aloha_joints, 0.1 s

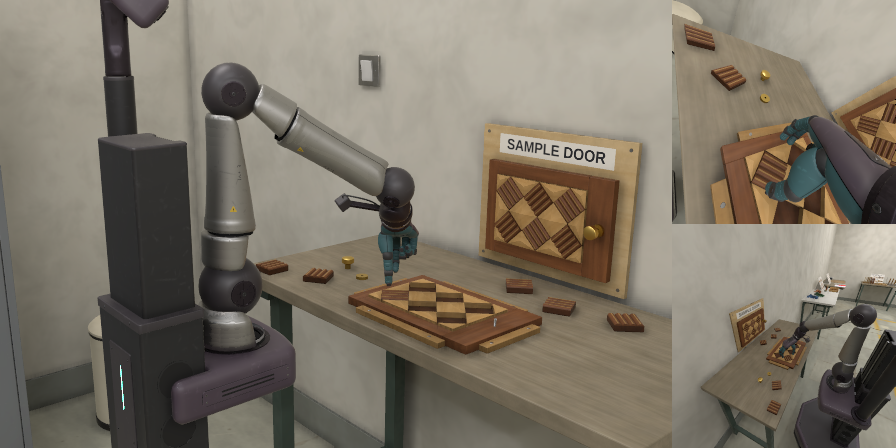R joints 6 2 -19 119 47 52 -95, 420 -42 870, 1 0 -100, 74 68 1, 67, tips 15 6 125, 24 88 125, 7 88 125, -10 41 65, -22 39 59. Torso joints 494. Base. Camera -620 -1150 1377, 61 75 -26, 78 -63 0
[0.101, 0.040, -0.338, 2.084, 0.812, 0.912, -1.665, 0.70, 0.015, 0.006, 0.125, 0.024, 0.088, 0.125, 0.007, 0.088, 0.125, -0.010, 0.041, 0.065, -0.022, 0.039, 0.059, 0.494, 0.000, 0.000, 0.000]

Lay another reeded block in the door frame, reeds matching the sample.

[-0.008, -0.054, -0.222, 2.163, 0.750, 0.699, -1.346, 0.71, 0.015, 0.005, 0.125, 0.024, 0.088, 0.125, 0.007, 0.088, 0.125, -0.010, 0.041, 0.066, -0.021, 0.039, 0.059, 0.494, 0.000, 0.000, 0.000]
